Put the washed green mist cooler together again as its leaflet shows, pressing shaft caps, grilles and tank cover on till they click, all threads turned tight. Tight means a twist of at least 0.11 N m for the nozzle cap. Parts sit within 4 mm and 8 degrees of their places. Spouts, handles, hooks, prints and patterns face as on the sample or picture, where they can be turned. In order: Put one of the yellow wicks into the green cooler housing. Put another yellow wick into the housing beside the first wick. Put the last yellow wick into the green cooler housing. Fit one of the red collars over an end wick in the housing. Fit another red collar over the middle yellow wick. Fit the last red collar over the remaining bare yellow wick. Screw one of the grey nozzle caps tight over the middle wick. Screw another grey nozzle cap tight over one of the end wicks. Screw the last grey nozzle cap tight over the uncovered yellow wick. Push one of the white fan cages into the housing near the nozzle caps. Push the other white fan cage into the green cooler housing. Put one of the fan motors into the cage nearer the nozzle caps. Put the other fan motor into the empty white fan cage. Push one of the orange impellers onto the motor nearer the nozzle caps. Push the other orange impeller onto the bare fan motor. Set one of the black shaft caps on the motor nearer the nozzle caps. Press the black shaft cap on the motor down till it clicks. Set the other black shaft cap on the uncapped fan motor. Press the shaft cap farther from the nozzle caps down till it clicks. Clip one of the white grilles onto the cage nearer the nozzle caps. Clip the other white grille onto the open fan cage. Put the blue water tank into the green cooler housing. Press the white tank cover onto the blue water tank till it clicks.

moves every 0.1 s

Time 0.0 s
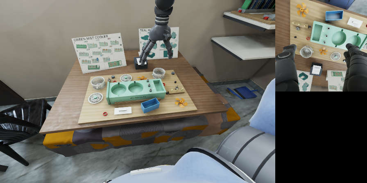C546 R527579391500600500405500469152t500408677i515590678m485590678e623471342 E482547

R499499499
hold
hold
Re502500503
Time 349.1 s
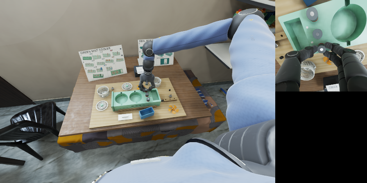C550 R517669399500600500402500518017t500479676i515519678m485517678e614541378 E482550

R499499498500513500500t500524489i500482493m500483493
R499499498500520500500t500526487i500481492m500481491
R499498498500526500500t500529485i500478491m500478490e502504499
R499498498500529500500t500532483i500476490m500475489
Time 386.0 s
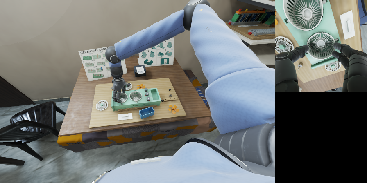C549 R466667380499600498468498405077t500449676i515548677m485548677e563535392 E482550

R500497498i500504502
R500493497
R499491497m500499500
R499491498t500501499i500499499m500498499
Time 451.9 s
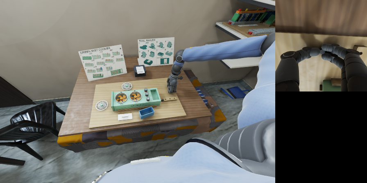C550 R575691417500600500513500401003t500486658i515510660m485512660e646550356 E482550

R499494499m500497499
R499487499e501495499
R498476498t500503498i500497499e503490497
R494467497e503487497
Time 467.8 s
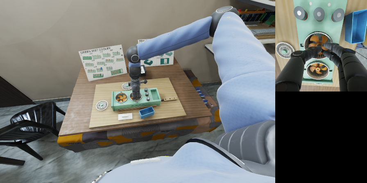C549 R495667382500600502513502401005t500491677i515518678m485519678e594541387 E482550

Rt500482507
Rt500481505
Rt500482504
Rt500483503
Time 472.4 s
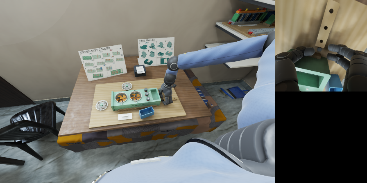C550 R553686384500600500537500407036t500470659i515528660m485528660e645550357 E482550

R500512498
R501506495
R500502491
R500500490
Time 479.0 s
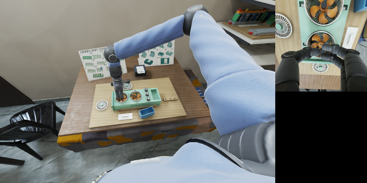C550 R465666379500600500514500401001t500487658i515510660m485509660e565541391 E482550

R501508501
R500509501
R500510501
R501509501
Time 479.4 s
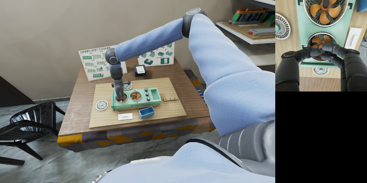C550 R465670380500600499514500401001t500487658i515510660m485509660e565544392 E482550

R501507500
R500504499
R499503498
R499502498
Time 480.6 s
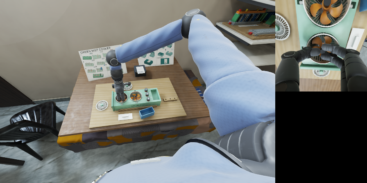C550 R466672381500600500514500401001t500487658i515510660m485510660e565543392 E482550

R499494498
hold
R500498498
hold
hold
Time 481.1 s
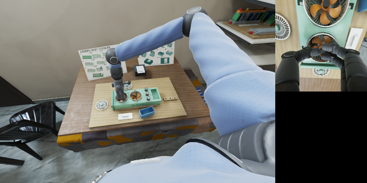C550 R466670381500600500514500401001t500487658i515510660m485510660e565542392 E482550

hold
R500501499
R500502500
R500503500
R499503499
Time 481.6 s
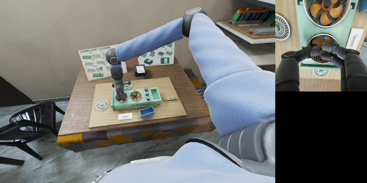C550 R466671381500600500514500401001t500487658i515510660m485510660e565543392 E482550

R499502499
R499502499
hold
R500501499
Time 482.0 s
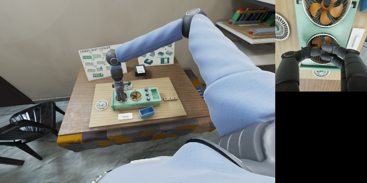C549 R466672381500600500514500401000t500487658i515510660m485510659e565544392 E482550

hold
hold
Rt500503498i500497498m500498499
Rt500498500i500502499m500503500
Rt500493501i500507500m500508501
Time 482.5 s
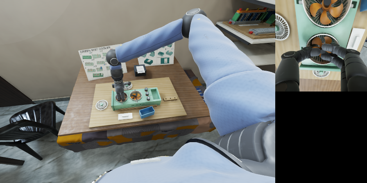C550 R466672381499600500514500401001t500487658i515511660m485511660e565544392 E482550

Rt500491502i500509500m500509501
Rt500490502i500508500m500509500
Rt500490502i500506500m500506500
Rt500491502i500505500
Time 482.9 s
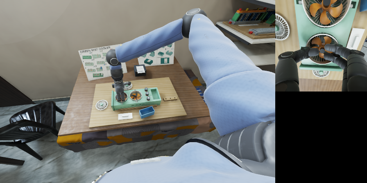C549 R466672381499600500514501401016t500481657i515519660m485520660e565544392 E482550

Rt500493502
R500500499i500502501
R500497499t500496503
R500491499t500499501i500501500
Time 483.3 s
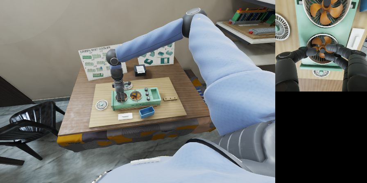C550 R466671381500600500514500401024t500476659i515522660m485522660e565543392 E482550

R499483497t500505499i500498499m500498499
R500480494t500510496i500495498m500495498
R501483489t500512495i500492497m500492497
R501488488t500499500i500499500m500500501
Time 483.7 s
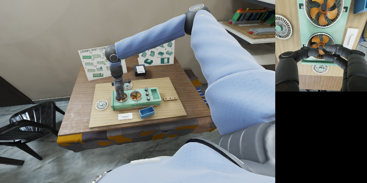C550 R466665379500600500514500401015t500482657i515520659m485519659e567540391 E482550

R500493492t500495503i500502502
R499496495
R499498497
hold
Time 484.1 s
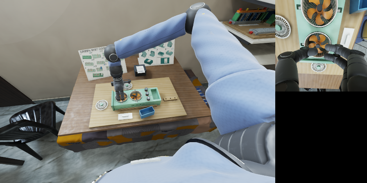C550 R466663377500600500514500401018t500479659i515520660m485519660e567539391 E482550

hold
Rt500514507i500489503m500489503
Rt500512509
Rt500515506i500489503m500489503
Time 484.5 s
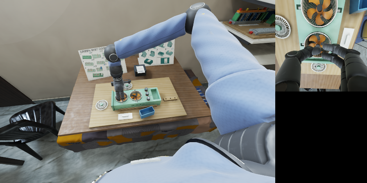C550 R466663377500600500514500401000t500489666i515511663m485511663e566539391 E482550

Ri500493504m500494504
Rt500505501i500498505m500498505
Rt500502501i500501505m500501505
Rt500502501i500504506m500504506
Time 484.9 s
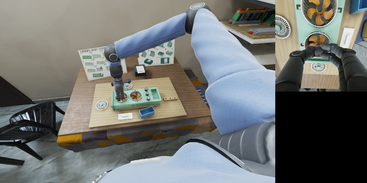C550 R466663377500600500514500401000t500495669i515509669m485509669e567539391 E482550

Rt500501501i500505506m500505506
Ri500506506m500506506
Rt500499502i500506506m500506506
Rt500497504i500504504
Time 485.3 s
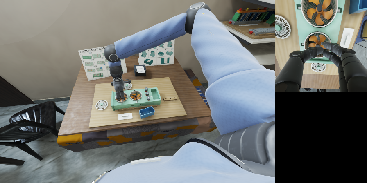C550 R466663377500600500514500401000t500495671i515517678m485517677e567539391 E482550

Rt500494505
Rt500494504i500501500m500501500
R500502499
R500505499
R500507498
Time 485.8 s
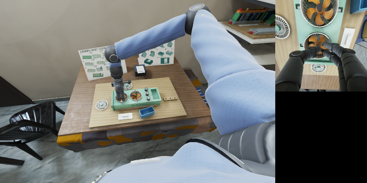C550 R467664377500600500514500401008t500488676i515519678m485519678e566540391 E482550

R499507498
R499508498e496504500
R500510497t500498502
R500511497t500495504
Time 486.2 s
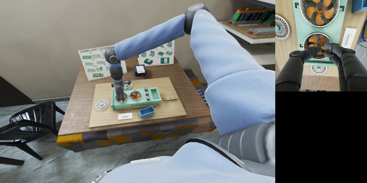C549 R466666377499600501514501401006t500491674i515519678m485519678e565540392 E482550

R500513496t500493506
R500513496499500499500t500490508
Rt500488508
Rt500484508
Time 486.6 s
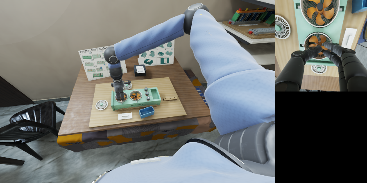C549 R466665378500600502513502401005t500491677i515519678m485519678e564540392 E482550

Rt500482507
Rt500480506
Rt500479504
Rt500480503
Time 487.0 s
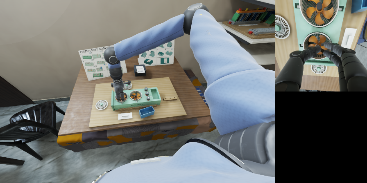C549 R466665378500600502514502401008t500488676i515519678m485519678e564540393 E482550

R500513498t500481503
R500509498t500484504
R500504499t500487506
R500498500t500490508
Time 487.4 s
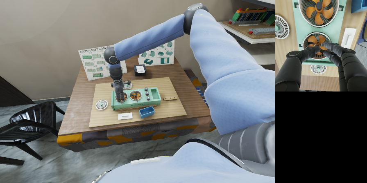C549 R466665377500600501514501401012t500484675i515519678m485519678e565540392 E482550

R500495500t500500507
R500495500t500506505
R500496499t500512501
Rt500513496
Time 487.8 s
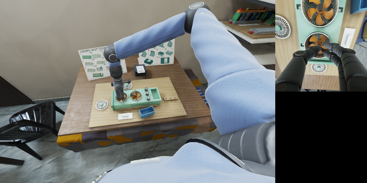C550 R466663377500600500514500401005t500491681i515519678m485519678e566538391 E482550

Rt500505494
Rt500497496
Rt500493499
R499498499t500473497i500520489m500520489
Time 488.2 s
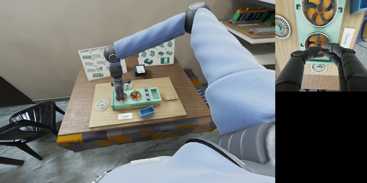C550 R466663377500600500514500401005t500491676i515519678m485519678e566538391 E482550

R499495499t500474490i500516482m500516482
R500493503t500479483
R501494511t500491486i500499492m500499492
R502495521t500500492i500493498m500493498
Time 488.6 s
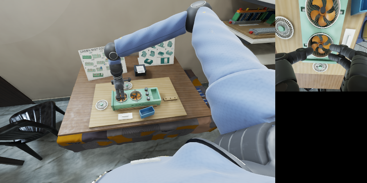C550 R467661381500600500514500401043t500466660i515531661m485531660e567537391 E482550

R503496532i500494499m500494499
R503497539t500503499i500495500m500495500e506496499
R504497545t500502501i500499500m500499500
R504498547t500502499i500495499m500495499
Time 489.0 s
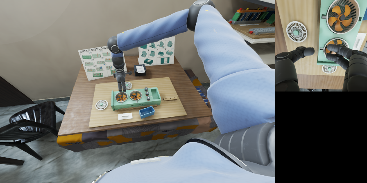C550 R469660399500600499514499401034t500470659i515526660m485526660e569535390 E482550

R505500548t500502500i500499500m500499500
R505504546t500504499i500497499m500497499
R504509545t500508497i500495498m500495498e495505501
R504515539t500502500i500501500m500501500
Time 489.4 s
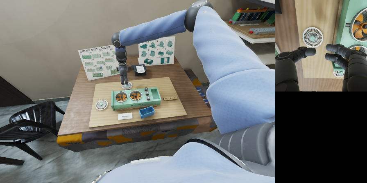C550 R471663419500600499514499401023t500476657i515521659m485521659e568536391 E482550

R502520530m500503501
R502523520501501500500
R501522511
R500517504
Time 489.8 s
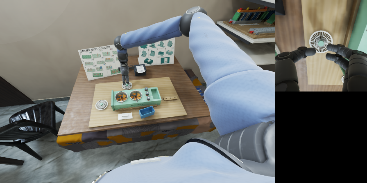C550 R472672427500600499513499401028t500474658i515524660m485525660e565542391 E482550

R499511500
R499506498
hold
hold
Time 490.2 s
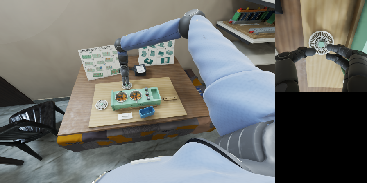C550 R471675427500600500513500401029t500474658i515525660m485525660e564545392 E482550

R500499499
R500499499
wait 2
R500502499
R502507499
R503514499
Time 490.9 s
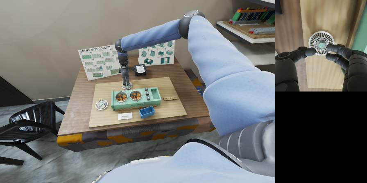C550 R472677427500600500513500401029t500474658i515525660m485525660e564546392 E482550

R503518500
R501517499
R500513499
R499509499e495506500
